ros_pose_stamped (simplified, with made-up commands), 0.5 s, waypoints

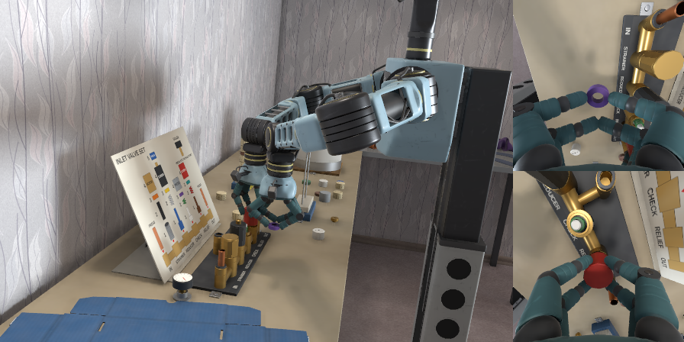R 435 69 900, 0 0 -100, 91 -41 0, 14, tips 20 -15 129, 19 15 129, -19 16 129, -19 -16 129. L 340 231 921, 0 0 -100, 100 -1 0, 22, tips 19 18 109, 19 -20 109, -19 -7 108, -19 7 108. Base. Camera 165 1326 1348, 20 -95 -25, -97 -22 7
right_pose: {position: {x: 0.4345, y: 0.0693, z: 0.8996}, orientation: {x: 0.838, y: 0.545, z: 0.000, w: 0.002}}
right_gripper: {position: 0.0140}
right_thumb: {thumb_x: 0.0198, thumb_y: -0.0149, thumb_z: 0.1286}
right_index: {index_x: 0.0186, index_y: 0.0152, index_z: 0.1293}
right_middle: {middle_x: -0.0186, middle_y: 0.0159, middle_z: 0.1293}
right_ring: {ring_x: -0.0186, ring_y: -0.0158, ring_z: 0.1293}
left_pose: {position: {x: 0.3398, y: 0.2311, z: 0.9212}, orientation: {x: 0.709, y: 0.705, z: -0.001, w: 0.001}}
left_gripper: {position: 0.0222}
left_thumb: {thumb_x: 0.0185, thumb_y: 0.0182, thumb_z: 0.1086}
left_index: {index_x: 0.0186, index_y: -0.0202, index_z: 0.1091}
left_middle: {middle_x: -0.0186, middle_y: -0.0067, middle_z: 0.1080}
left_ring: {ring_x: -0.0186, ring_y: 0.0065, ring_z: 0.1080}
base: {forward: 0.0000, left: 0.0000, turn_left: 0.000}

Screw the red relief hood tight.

right_pose: {position: {x: 0.4345, y: 0.0689, z: 0.9009}, orientation: {x: 0.999, y: -0.053, z: 0.002, w: 0.003}}
right_gripper: {position: 0.0000}
right_thumb: {thumb_x: 0.0183, thumb_y: 0.0095, thumb_z: 0.1151}
right_index: {index_x: 0.0186, index_y: -0.0232, index_z: 0.1018}
right_middle: {middle_x: -0.0186, middle_y: -0.0236, middle_z: 0.1018}
right_ring: {ring_x: -0.0186, ring_y: 0.0236, ring_z: 0.1019}
left_pose: {position: {x: 0.3398, y: 0.2312, z: 0.9212}, orientation: {x: 0.709, y: 0.705, z: -0.001, w: 0.001}}
left_gripper: {position: 0.0074}
left_thumb: {thumb_x: 0.0185, thumb_y: 0.0166, thumb_z: 0.1079}
left_index: {index_x: 0.0186, index_y: -0.0168, index_z: 0.1072}
left_middle: {middle_x: -0.0186, middle_y: -0.0054, middle_z: 0.1072}
left_ring: {ring_x: -0.0186, ring_y: 0.0053, ring_z: 0.1071}
base: {forward: 0.0000, left: -0.0001, turn_left: 0.000}
